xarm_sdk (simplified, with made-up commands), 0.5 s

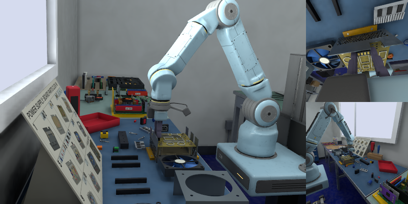R 485 89 82, 0 0 -100, 1 -100 0, 29. Base. Camera 693 1067 411, -18 -96 -21, -98 17 6
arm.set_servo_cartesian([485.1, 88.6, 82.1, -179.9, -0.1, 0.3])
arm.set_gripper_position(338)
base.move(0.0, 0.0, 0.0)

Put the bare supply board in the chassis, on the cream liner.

arm.set_servo_cartesian([484.5, 89.0, 59.4, -179.9, -0.1, 0.4])
arm.set_gripper_position(0)
base.move(0.0, 0.2, 0.0)
